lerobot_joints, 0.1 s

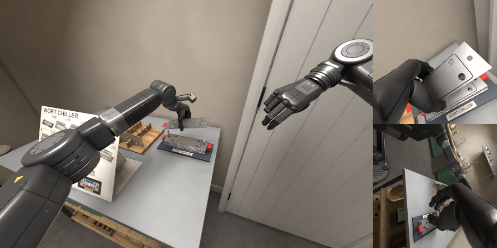R joints 118 49 -75 66 -42 103 86, 539 -259 277, 25 31 -92, -55 83 13, 15, tips 15 32 124, 24 62 125, 6 61 125, -10 40 66, -21 39 60. L joints 107 11 -75 53 75 -66 22, 726 12 158, -1 -11 -99, -93 37 -4, 60, tips 15 -9 124, 21 -84 125, 4 -84 125, -12 -87 121, -28 -86 109. Torso joints 142. Base. Head 1 18. Camera 209 -1 478, 85 1 -52, 1 -100 0
{"right_j1.pos": 117.9, "right_j2.pos": 49.2, "right_j3.pos": -75.0, "right_j4.pos": 66.0, "right_j5.pos": -41.7, "right_j6.pos": 102.6, "right_j7.pos": 86.3, "right_grip.pos": 15, "right_thumb_x.pos": 15.0, "right_thumb_y.pos": 32.1, "right_thumb_z.pos": 124.1, "right_index_x.pos": 24.1, "right_index_y.pos": 61.7, "right_index_z.pos": 124.9, "right_middle_x.pos": 6.3, "right_middle_y.pos": 61.5, "right_middle_z.pos": 125.1, "right_ring_x.pos": -10.0, "right_ring_y.pos": 40.5, "right_ring_z.pos": 66.3, "right_little_x.pos": -21.4, "right_little_y.pos": 39.5, "right_little_z.pos": 59.6, "left_j1.pos": 107.2, "left_j2.pos": 11.1, "left_j3.pos": -75.5, "left_j4.pos": 52.8, "left_j5.pos": 75.5, "left_j6.pos": -65.6, "left_j7.pos": 22.1, "left_grip.pos": 63, "left_thumb_x.pos": 14.7, "left_thumb_y.pos": -8.5, "left_thumb_z.pos": 124.3, "left_index_x.pos": 20.6, "left_index_y.pos": -83.6, "left_index_z.pos": 125.2, "left_middle_x.pos": 4.1, "left_middle_y.pos": -83.6, "left_middle_z.pos": 124.9, "left_ring_x.pos": -12.3, "left_ring_y.pos": -87.2, "left_ring_z.pos": 121.2, "left_little_x.pos": -27.6, "left_little_y.pos": -86.0, "left_little_z.pos": 109.3, "t1.pos": 142.4, "forward.pos": 0.0, "left.pos": 0.0, "turn_left.pos": 0.0, "pan.pos": 0.6, "tilt.pos": 18.3}

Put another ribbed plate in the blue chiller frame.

{"right_j1.pos": 119.0, "right_j2.pos": 51.3, "right_j3.pos": -76.2, "right_j4.pos": 66.1, "right_j5.pos": -46.7, "right_j6.pos": 106.3, "right_j7.pos": 82.7, "right_grip.pos": 15, "right_thumb_x.pos": 15.0, "right_thumb_y.pos": 32.0, "right_thumb_z.pos": 124.2, "right_index_x.pos": 24.2, "right_index_y.pos": 62.0, "right_index_z.pos": 125.4, "right_middle_x.pos": 6.3, "right_middle_y.pos": 61.5, "right_middle_z.pos": 125.1, "right_ring_x.pos": -10.1, "right_ring_y.pos": 39.8, "right_ring_z.pos": 65.5, "right_little_x.pos": -21.2, "right_little_y.pos": 39.5, "right_little_z.pos": 59.7, "left_j1.pos": 105.3, "left_j2.pos": 7.9, "left_j3.pos": -76.7, "left_j4.pos": 47.4, "left_j5.pos": 74.0, "left_j6.pos": -65.6, "left_j7.pos": 21.5, "left_grip.pos": 47, "left_thumb_x.pos": 14.7, "left_thumb_y.pos": -17.5, "left_thumb_z.pos": 124.3, "left_index_x.pos": 20.6, "left_index_y.pos": -78.6, "left_index_z.pos": 125.2, "left_middle_x.pos": 4.1, "left_middle_y.pos": -82.5, "left_middle_z.pos": 124.9, "left_ring_x.pos": -12.3, "left_ring_y.pos": -84.2, "left_ring_z.pos": 121.2, "left_little_x.pos": -27.6, "left_little_y.pos": -85.9, "left_little_z.pos": 109.4, "t1.pos": 142.3, "forward.pos": 0.0, "left.pos": 0.2, "turn_left.pos": 0.0, "pan.pos": 0.6, "tilt.pos": 18.3}
